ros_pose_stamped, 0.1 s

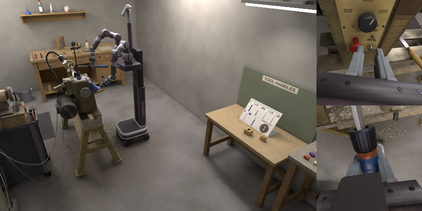R 427 -167 515, 15 13 -98, 2 -99 -13, 35. L 479 261 401, 81 -22 -54, -27 -96 -1, 25. Base. Camera 988 2731 1524, -41 -77 -49, -88 47 0
right_pose: {position: {x: 0.4269, y: -0.1672, z: 0.5146}, orientation: {x: -0.995, y: -0.007, z: -0.076, w: 0.067}}
right_gripper: {position: 0.0352}
left_pose: {position: {x: 0.4788, y: 0.2612, z: 0.4007}, orientation: {x: 0.869, y: -0.121, z: 0.476, w: 0.061}}
left_gripper: {position: 0.0255}
base: {forward: 0.0000, left: 0.0000, turn_left: 0.000}

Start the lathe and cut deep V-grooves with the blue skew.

right_pose: {position: {x: 0.4185, y: -0.1616, z: 0.5142}, orientation: {x: -0.995, y: -0.005, z: -0.021, w: 0.095}}
right_gripper: {position: 0.0001}
left_pose: {position: {x: 0.4759, y: 0.2220, z: 0.4266}, orientation: {x: 0.853, y: -0.147, z: 0.493, w: 0.086}}
left_gripper: {position: 0.0205}
base: {forward: -0.0001, left: 0.0001, turn_left: 0.000}
